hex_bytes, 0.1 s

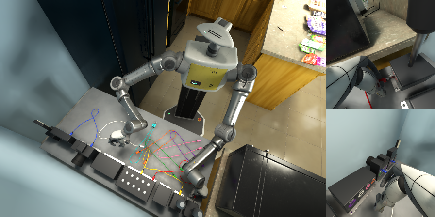R -267 1066 279, -7 93 -37, -98 1 19, 10, tips 17 32 122, 18 70 123, 7 46 80, -11 43 71. L 257 1178 -10, -31 94 -14, -90 -25 36, 0, tips 18 -43 122, 19 -65 123, 7 -49 67, -11 -46 60. Base. Camera 1229, 3 88 47, 100 -4 0

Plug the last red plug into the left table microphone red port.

803804807800800800E82800800800800800800800800800800800800800800800800800800FEC8007D27DA80D82D7D3800800800800800800800800800
